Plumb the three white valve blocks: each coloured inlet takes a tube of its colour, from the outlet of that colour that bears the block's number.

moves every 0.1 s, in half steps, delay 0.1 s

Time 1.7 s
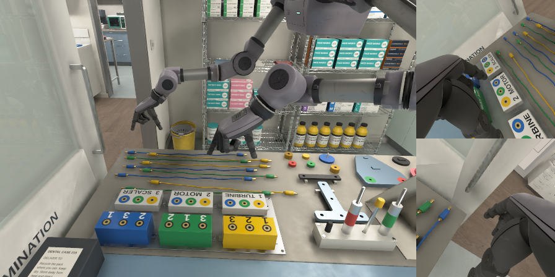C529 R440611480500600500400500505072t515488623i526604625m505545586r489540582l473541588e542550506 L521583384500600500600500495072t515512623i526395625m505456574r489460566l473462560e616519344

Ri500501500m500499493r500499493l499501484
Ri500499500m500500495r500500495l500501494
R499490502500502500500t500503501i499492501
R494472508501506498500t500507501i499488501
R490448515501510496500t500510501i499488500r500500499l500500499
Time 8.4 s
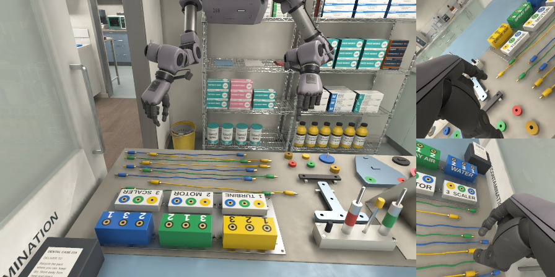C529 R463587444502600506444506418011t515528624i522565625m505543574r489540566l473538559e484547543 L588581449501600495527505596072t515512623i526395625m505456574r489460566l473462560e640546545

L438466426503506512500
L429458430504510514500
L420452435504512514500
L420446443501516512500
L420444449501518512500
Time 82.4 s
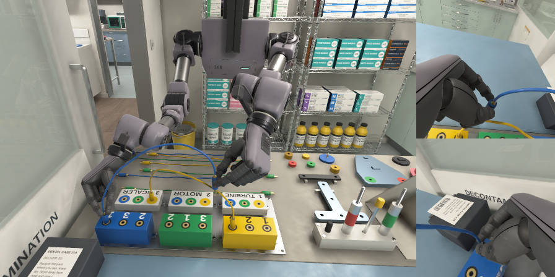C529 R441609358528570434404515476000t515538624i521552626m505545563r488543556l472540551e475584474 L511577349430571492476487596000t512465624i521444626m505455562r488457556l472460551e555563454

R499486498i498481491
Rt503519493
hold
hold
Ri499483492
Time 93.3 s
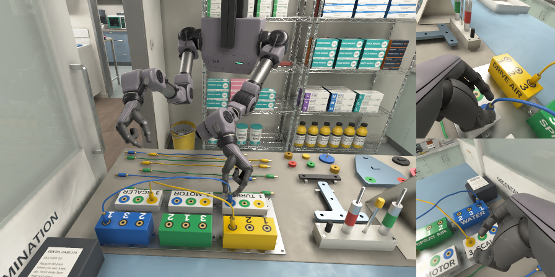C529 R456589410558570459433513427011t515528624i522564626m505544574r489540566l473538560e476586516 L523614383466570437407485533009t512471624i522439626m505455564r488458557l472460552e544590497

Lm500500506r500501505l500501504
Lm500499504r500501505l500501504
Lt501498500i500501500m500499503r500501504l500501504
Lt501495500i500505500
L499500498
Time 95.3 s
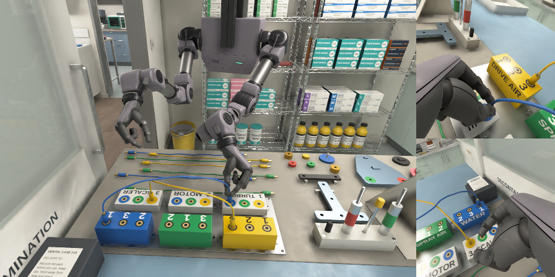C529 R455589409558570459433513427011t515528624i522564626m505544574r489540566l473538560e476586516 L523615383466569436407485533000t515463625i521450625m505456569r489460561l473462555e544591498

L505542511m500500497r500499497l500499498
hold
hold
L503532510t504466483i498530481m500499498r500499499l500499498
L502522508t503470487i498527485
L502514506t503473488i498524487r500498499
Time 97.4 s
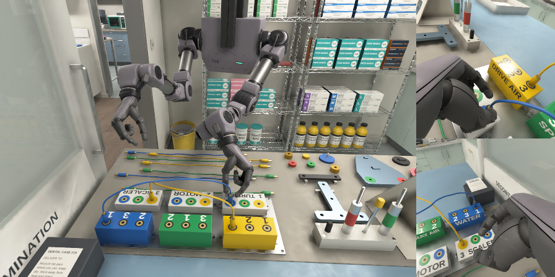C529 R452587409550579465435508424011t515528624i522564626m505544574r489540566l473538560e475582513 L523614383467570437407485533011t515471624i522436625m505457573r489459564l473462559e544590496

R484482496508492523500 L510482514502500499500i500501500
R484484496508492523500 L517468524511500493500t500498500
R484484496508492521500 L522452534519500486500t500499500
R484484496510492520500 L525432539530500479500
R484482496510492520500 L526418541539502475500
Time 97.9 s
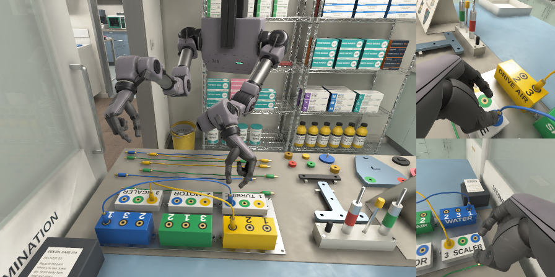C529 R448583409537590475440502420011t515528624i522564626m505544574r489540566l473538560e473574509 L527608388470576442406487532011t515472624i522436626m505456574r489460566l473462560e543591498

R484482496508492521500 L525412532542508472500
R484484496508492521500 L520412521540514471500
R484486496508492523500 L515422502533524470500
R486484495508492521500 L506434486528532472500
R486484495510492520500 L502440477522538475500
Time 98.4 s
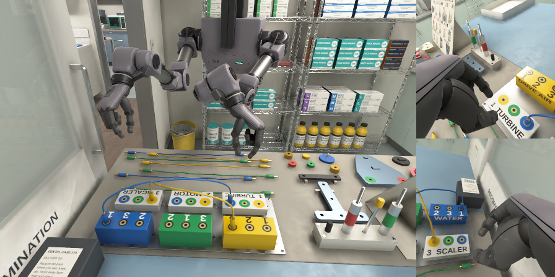C529 R443579408521596484446498416011t515528624i522564626m505544574r489540566l473538560e473567506 L533588396486595471408498539011t515472624i522436625m505456574r489460566l473462560e540578489

R486486495507494519500 L499448475519538480500
R489490499506496515500 L501462479513530486500
R494494500505496509500 L501478487508518492500
L498490494503510495500
hold
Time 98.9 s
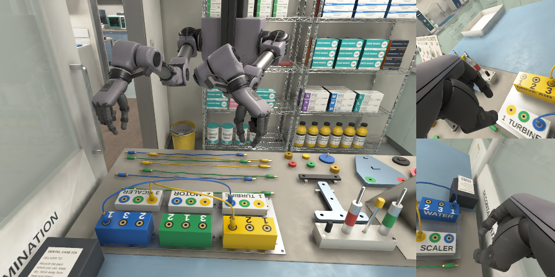C529 R440576408507599491451496413011t515528624i522564626m505544574r489540566l473538560e473561504 L533577391496599489422504563011t515472624i522436625m505456574r489460566l473462560e541565481

L500500500500500500500
hold
B500500499
B493499490
B482499476
B474498467
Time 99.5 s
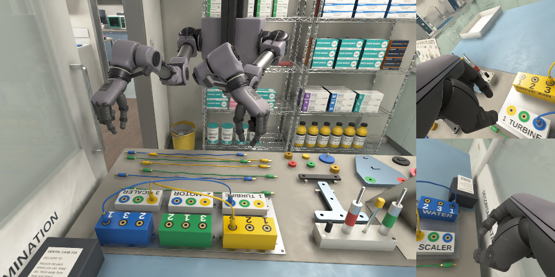C529 R438576409507599491450495413011t515528624i522564626m505544574r489540566l473538560e472561505 L532576391497599489424505565011t515472624i522436625m505456574r489460566l473462560e540565482

B477498470
L500500500
hold
hold
hold
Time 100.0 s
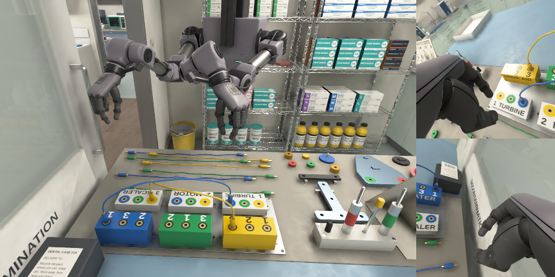C529 R428576425506599490444495417011t515528624i522564626m505544574r489540566l473538560e469561518 L520576401496599489429505570011t515472624i522436625m505456574r489460566l473462560e535565490

hold
hold
hold
hold
R502522499502496508500 L508522508502508493500
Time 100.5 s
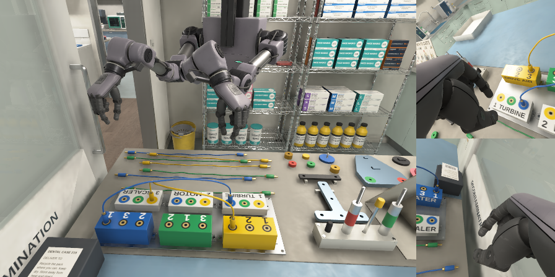C529 R428576424506599490444496417011t515528624i522564626m505544574r489540566l473538560e469561517 L521576400496599489428505570011t515472624i522436625m505456574r489460566l473462560e536565489

R505548496502492516500 L519548518504518484500
R510584497505486526500 L534582532507530473500
R510606497508482535500 L543604542509538464500
R510616497509480539500 L546616546508542461500
R511614495506480538500 L545614544508542462500
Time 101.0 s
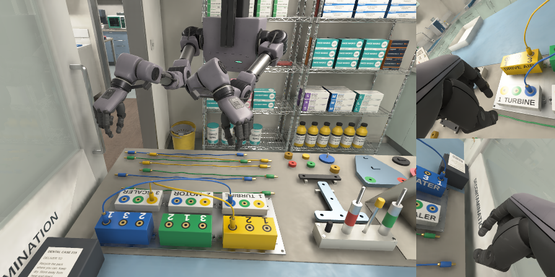C529 R429591424490599494453490412011t515528624i522564626m505544574r489540566l473538560e474569519 L527591406511599493445512582011t515472624i522436625m505456574r489460566l473462560e538580497

R511612495506480538500 L545612544508540462500
R512606497508480535500 L542606540509538464500
R508580498505486528500 L532582533507528473500
R503554497503490518500 L520552519504518482500
R501524496 L508524508502510491500
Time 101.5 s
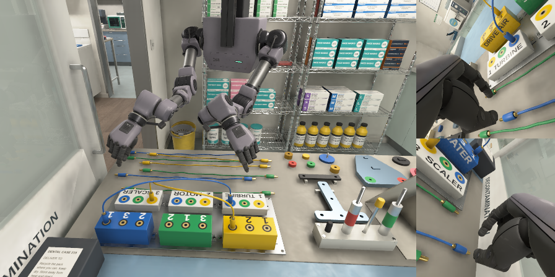C529 R431617423462592496473484405011t515528624i522564626m505544574r489540566l473538560e480580524 L539617417539592492479517596011t515472624i522436625m505456574r489460566l473462560e545601515

hold
hold
hold
hold
R500504500500500506500 L498504501498500494500
R501508502500500515500 L498508499499500488500
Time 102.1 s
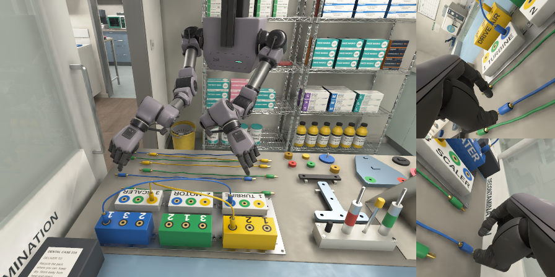C529 R431620423458591495475483405011t515528624i522564626m505544574r489540566l473538560e480581525 L540620418542590491484517597011t515472624i522436625m505456574r489460566l473462560e546603517

R504516501502500522500 L496516501499500480500
R506518500501500527500 L496518501499500473500
R506522500502500529500 L494522500498502471500
R505526503502500529500 L494524500498502471500
R504528501501500527500 L496528499499502473500
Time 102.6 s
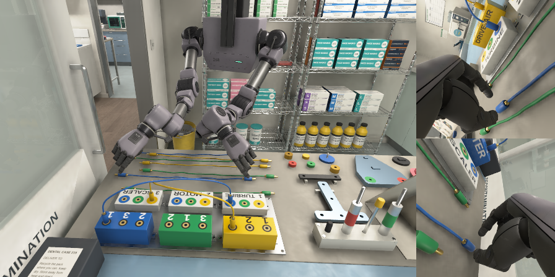C529 R431623423442581496478480404011t515528624i522564626m505544574r489540566l473538560e482583526 L540623417558581490488520597011t515472624i522436625m505456574r489460566l473462560e544602517

R504528499501500520500 L498528501499502480500
R502522499502500514500 L500522500499500488500
R502514499 L500516500500500494500
R500510500499500502500
L502510501500500500500
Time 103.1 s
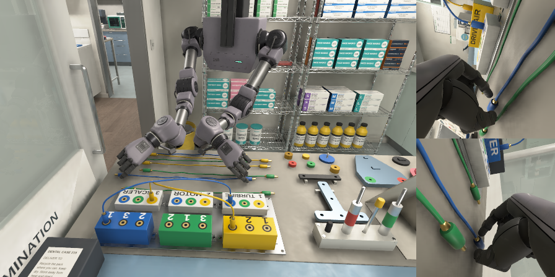C529 R431628423430571497482478404011t514528624i522564626m505544574r489540566l473538560e481582526 L539628417570571489492522597011t513472624i522436625m505456574r489460566l473462560e544601516

Lt504500501
Rt503500501
Rt503501501i500498500 Lt504499501i500501500
Rt502504500i499495500 Lt503496500i499505500
Rt502506500i499494500 L505510505t503494500
Rt502506500i499494500 Lt503494500i499505500
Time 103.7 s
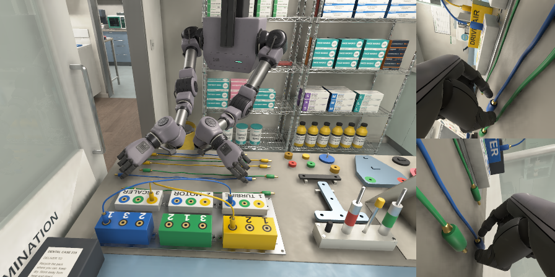C529 R431628422429570496482477404010t513529625i522563626m505544574r489540566l473538560e481582525 L539628417570571489492522597011t512472624i522436626m505456574r489460566l473462560e544601516

Rt502505500i499494500 Lt504494500i500505500
R501504502t502505500i499494500 Lt504494500i500505500
Rt503503499i500497499 Lt504493500i500506500
Rt503507498i500493497m500500498r500500499l500500499 Lt504493500
Rt503510497i499491496m500500497r500500497l500500497 Lt504493498i499505498
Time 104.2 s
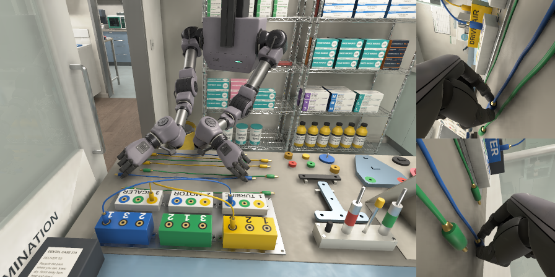C529 R431628423429570496482477404002t513534625i521557627m505544574r489540566l473538560e481582525 L539628418570571490492522597003t511467625i521444626m505456574r489460566l473462560e544601516

Rm500500497 Lt505487497i499511496m500500497r500499498l500500498
Ri499490496m500500497r500500497 Lt505486496i499512496r500500497
Rm500500497r500500497l500500498 Lm500500497l500500497
Rm500500497l500500498 Lm500500497r500500497
Rm500500497r500500497l500500498 Lm500500497r500500497l500500498
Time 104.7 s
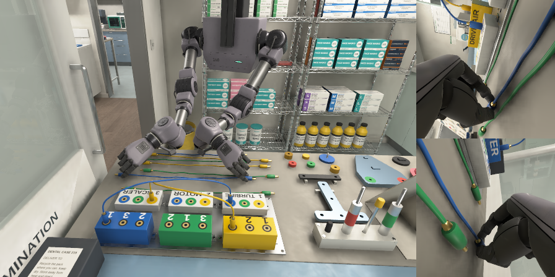C529 R431629422429570496482477404001t513534624i521556626m505544570r489540562l473538556e481582526 L539628417570571489492523597000t511466625i521446626m505456571r489460563l473462557e544602516

R501502502501500498500t502511497i499489496m500500497r500501497l500500498 L505506503t505485496i499513495m500500497l500500498
R499490502502500491500t503516495i499484494m500500497l500501498 L505498503500500506500t506480494i499517493m500500497r500500497l500500498
R497476505500502484500t503517494i499484493m500500497r500501498l500501498 L505486503502500514500t506479493i499518492m500500497l500500498
R489456507496508470500t503512497i499488496m500500497r500501498l500501498 L504476501501498518500m500500497r500499497l500499498
R483444507496512462500t504510497i499490496m500501498l500501498 L499480498502498514500t506482494i499516493m500500497l500499498
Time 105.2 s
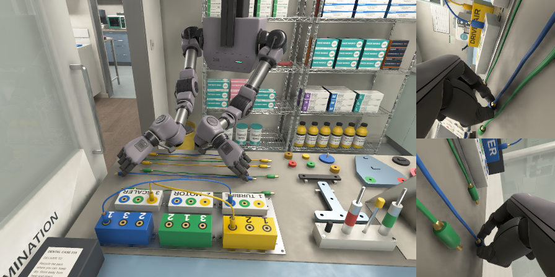C529 R431627423433574497480478404000t512535624i521556626m505544565r488541558l473539553e482583526 L539628418567574490491522597000t511465625i521446626m505456566r489460559l473462554e544602517

R485458504498508471500t504511497i499489496m500501498r500501499 Lt505487497i499511496r500499498l500499498
R492484502501504487500t504513496i499487495r500501499l500501499 L500500500500500500500t505488497m500499498r500499499
Rt503515495i499486494 Lt504486496i499513495r500499499l500499499
Rt504517494i499484493 Lt504484495i499515494r500499499l500499499
Lt504483494i499516493
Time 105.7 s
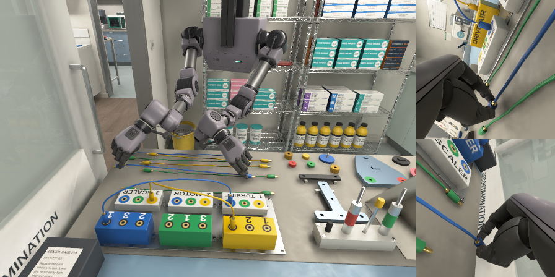C529 R430620424449586499471481406001t513535624i521556626m505545563r488542556l472540551e482581525 L539625418562578490489521597000t512466625i521445627m505456563r488458557l472461552e544602517

R498500501 Lt504481494i499517493
R498496501 L501498498501500502500t504480493i498518492r500499500
R498482501 L498488492498498509500
R498460501498502499500 L489470484496494518500
R500430506493510489500 L479446475496490530500t506482494
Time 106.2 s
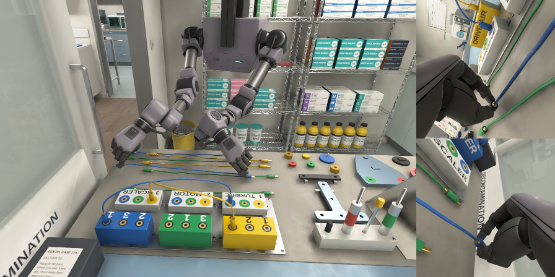C529 R430619424449586499471482406000t512535624i521555626m505545562r488543556l472540551e482581525 L539625418561578490489521597000t511464625i521447626m505455563r488457556l472460551e544602517

R501412512488518478500t504513496i499487495 L467426470495488543500t506488497i499512496
R503410518483526467500t504509498i499491497 L456410466495488551500t506490497i499510496
R504420522481530462500t504511497i499489496 L450402470496490555500t506491498i499509497
R504426524479532460500t504513496i499487494 L447396473498492554500m500500501r500501501
R504428524479532460500t504515495i499485493 L446394477498494552500l500500501
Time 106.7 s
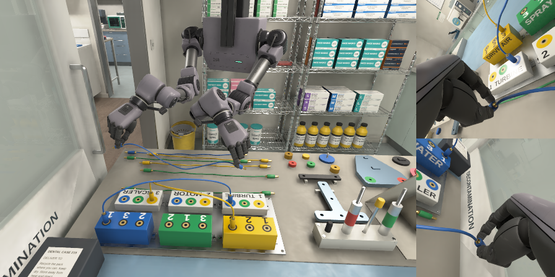C529 R431599428468594495452479415001t512535624i521556626m505545562r488543556l472540551e483580524 L528606410528596491472517594000t511464625i521447626m505455563r488457556l472460551e540592507

R502430524479530460500t505516495i499484493 L446392484499498548500
R503428526481530460500 L444390491500502546500
R503430526481532460500t505516495 L445390496499504544500
R502430524481532462500 L449392502501506541500
R503430526479532460500i499485494 L452388507500510539500
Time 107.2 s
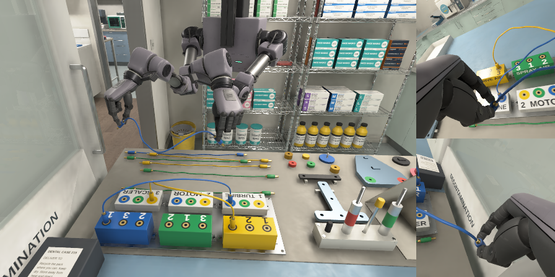C529 R433581433499598482425487435000t512535624i521556625m505545562r488543556l472540551e481577522 L513579406486599490466505594000t512464625i521446626m505455564r488458557l472460552e535578497

R504436524480528464500t505515495 L457398510499510535500t502490497m500500501
R503448520483524469500t505514496i499487495 L466414511499508527500
R502464514490516478500 L475442509501506518500
R500482506495508489500t504509498i499491497 L488472503501504510500
Rt504507498i499492497m500500501
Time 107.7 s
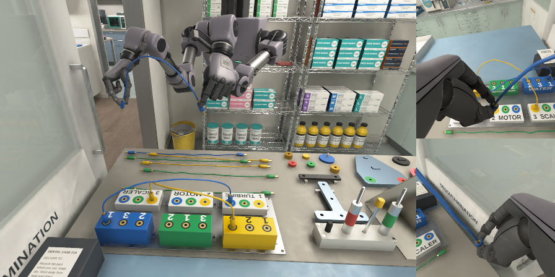C529 R434566438521591464410503455000t512535624i521556626m505545562r488543556l472540551e478573521 L502555408459591492472497596000t511464625i521446626m505455564r488458557l472460552e533566492

Rr500500501 L501502502
Rl500500501
Rm500500501 L500500500
hold
hold
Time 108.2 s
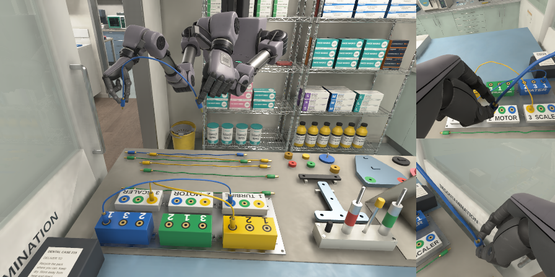C529 R434565438522590463410504456002t513534624i521556626m505545563r488543556l472540552e477573521 L501554409458590492473496596000t511464625i521446626m505455565r488458557l472460552e533566492

hold
hold
hold
hold
R505512495504492505500 L506516500500500494500
R509526487505482511500 L515534502499502488500
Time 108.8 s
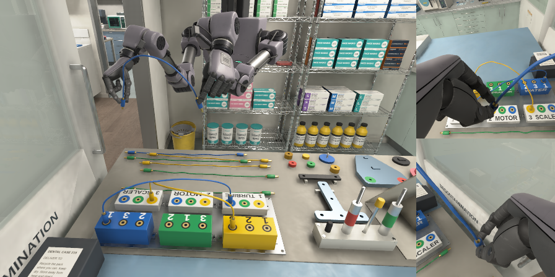C529 R434565438522590463410504456002t513534624i521556626m505545564r488543557l472540552e478573521 L501554409458590492473496596000t511464625i521446626m505455565r488458557l472460552e533566492

R515544477509472516500 L526556503499502482500
R515556473510464522500t501509497r500500501 L535568505500502477500
R519564470513458525500 L538578504499502475500
R521564469511458526500 L540580504499504475500
R521562469511458524500t503511497i499490496r500500499 L538580504499504475500
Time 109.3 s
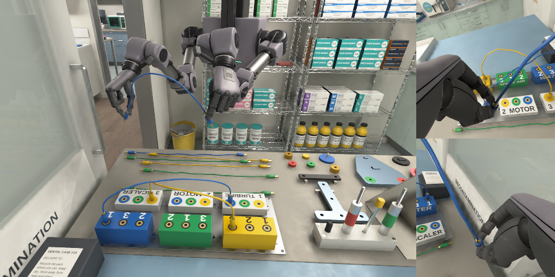C529 R438577433515596476424495435001t512535624i521556626m505545564r488543557l472540552e480576522 L509568409473596492474500597000t511464625i521446626m505455565r488458557l472460552e535575496

R521564469511458524500t504512497i499488496m500500499l500500499 L538580504499502473500
R519562470511458524500t504514496i499487495 L536578505499502473500
R519564472511460526500t504515495i499485494 L536580505499502473500
R514568474512464530500t504516495i499484493 L538582504500502471500
R507572479511470534500 L538580504500502469500
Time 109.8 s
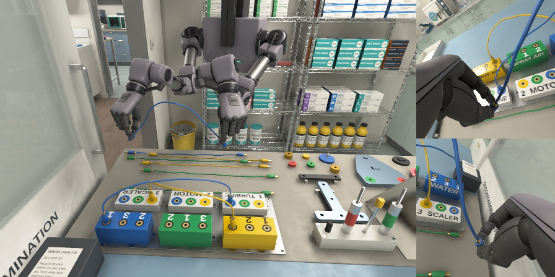C529 R442593426500599489455490411000t512535624i521556626m505545563r488543556l472540551e482577522 L519589411495600492478506597000t511464625i521446626m505455565r488458557l472460552e538587502

R494576485509478541500 L535580501499502465500
R485576492506486544500 L534580501497502459500
R479576498502494547500 L533582499498502453500
R473572501501498548500 L531582500496500449500t504490497i499511495
R475568501501500548500 L529580498496500447500i499510496
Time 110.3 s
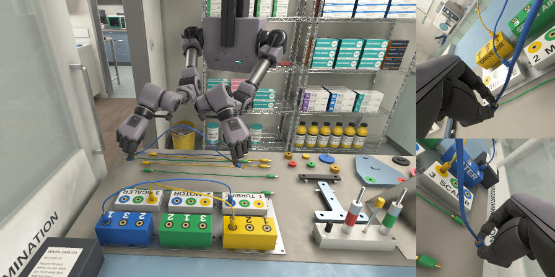C529 R439612423466594494476485404000t511535624i521555626m505545563r488543556l472540551e485581525 L530609411528596492483514598000t511464625i521446626m505455565r488458557l472460552e541595509

R477560500500500546500 L525574499496500449500
R487548499501500541500t506515495i499486494 L516562500498500455500i499508497
R494534502501500533500t506516495i499484493 L508544500498500463500
R498518499500500523500t506514496i499487495 L503526497497502474500t504489497i499510496
R498510499500500515500t505509498i499491497m500500499r500501499 L501516498498502484500t504490498i499509497
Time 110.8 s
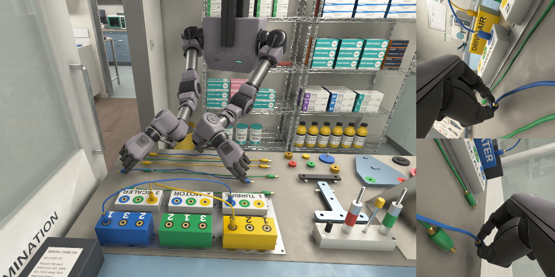C529 R434625423434575495483479404000t512535624i521555626m505545563r488543556l472540551e484585527 L537626411565576490490521597000t511464625i521446626m505455565r488458557l472460552e543597510

R499502498500500508500t505508498i500493497m500499500
R500500500m500500501r500500501 L500502500
Rt503508498l500500501
Rt502508498
Lt503493498i500507497
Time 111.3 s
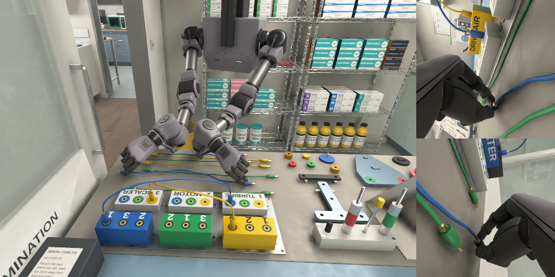C529 R433626423429570495484477404001t514535624i521557626m505545564r488543557l472540551e483585527 L537627411570571489492523597000t511464625i521446626m505455565r488458557l472460552e543596509

L500502500t501498499i500503499
Lt500501500i500499500
L501504502
Lt501501500i500499500
L501506504t501501500i500499500
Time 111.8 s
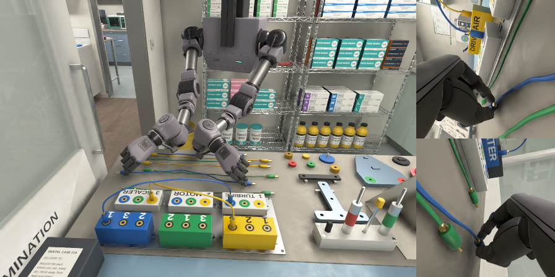C529 R433626423429570495484477404002t513534625i521556626m505545564r488543557l472540552e483585527 L537628411570571489492523597000t510465625i521445626m505455565r488458557l472460552e543596509

Lt501503500i500497500
L501506502t503506500i501493499m500501503r500501503l500501502
Lt504508499i501491498m500501505r500501505l500501504
L500504500t503504499i501491498m500501507r500501505l501502505
Lt504503500i500496500m500500506r500501505l500501504
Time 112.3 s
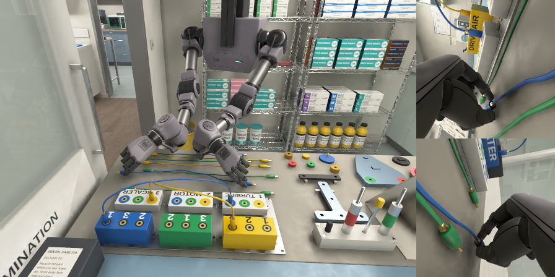C529 R433626423429570495484477404002t513534625i521556626m505545564r488543557l472540552e483585527 L537628411570571489492523597007t512469624i522439625m505456567r488459559l473461554e544597509

Lt505502501i500501501m500500504r500501504l500501504
Lm500500503r500501504
L499504502500498500500t505501501i500499500
Lt503497501i500502500
L499504502500500500500t503496501i500505500
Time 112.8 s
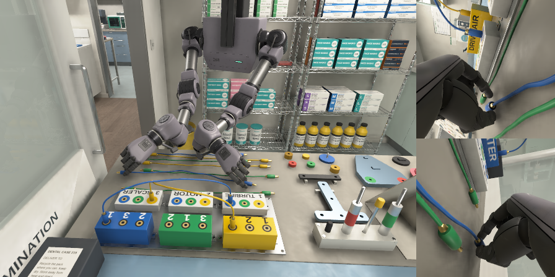C529 R433626423429570495484477404002t513534625i521556626m505545564r488543557l472540552e483585527 L537628411570571489492523597010t512471624i522436626m505457574r489460566l473462559e543597509

Lt503496500i500505500
Rt501508498 Lt503494500i500506500
Lt503493500i500505500
Li500505500
L500504500t503498499i500503499
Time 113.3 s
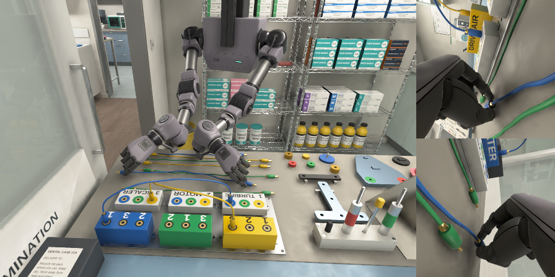C529 R433626423429570495484477404001t512534624i521556626m505545564r488543557l472540552e483585527 L537628411570571489492523597002t513466625i521441626m505457574r489460566l473462559e543597509

Lt503494497i500506497m500500498r500500499l500500499
Lt503492497i499508497m500500497r500500497l500500497
Lm500500497
Lm500500497r500500497
Lm500500497r500500497l500500498
